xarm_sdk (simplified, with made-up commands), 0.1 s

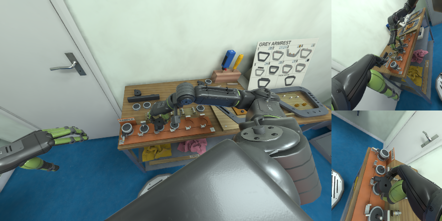R 361 -159 76, -1 0 -100, 66 75 -1, 41, tips 16 19 124, 23 77 125, 6 73 125, -10 43 56, -22 42 51. L 335 170 196, 10 -29 -95, -33 89 -31, 96, tips 15 12 123, 21 -106 124, 4 -106 125, -13 -107 122, -28 -104 102. Base. Head -30 52. Camera 86 -37 554, 53 -31 -79, -50 -87 0
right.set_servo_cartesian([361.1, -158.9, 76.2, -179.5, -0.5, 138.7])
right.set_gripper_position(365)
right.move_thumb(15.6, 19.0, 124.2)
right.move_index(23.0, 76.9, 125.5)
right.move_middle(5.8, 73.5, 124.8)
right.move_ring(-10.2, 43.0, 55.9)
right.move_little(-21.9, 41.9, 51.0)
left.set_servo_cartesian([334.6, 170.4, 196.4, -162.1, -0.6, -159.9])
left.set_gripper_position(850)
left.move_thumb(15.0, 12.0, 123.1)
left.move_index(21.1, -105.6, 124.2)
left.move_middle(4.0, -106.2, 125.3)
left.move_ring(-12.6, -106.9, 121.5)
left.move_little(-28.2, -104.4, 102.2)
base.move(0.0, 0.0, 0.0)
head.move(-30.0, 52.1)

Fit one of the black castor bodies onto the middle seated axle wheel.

right.set_servo_cartesian([361.2, -159.5, 63.4, -179.4, -0.7, 138.8])
right.set_gripper_position(235)
right.move_thumb(18.6, 50.8, 114.3)
right.move_index(21.3, 58.0, 121.5)
right.move_middle(5.6, 60.0, 120.3)
right.move_ring(-10.7, 43.6, 55.2)
right.move_little(-21.2, 41.1, 51.4)
left.set_servo_cartesian([334.6, 170.3, 196.5, -162.1, -0.6, -159.9])
base.move(-0.1, 0.2, 0.0)
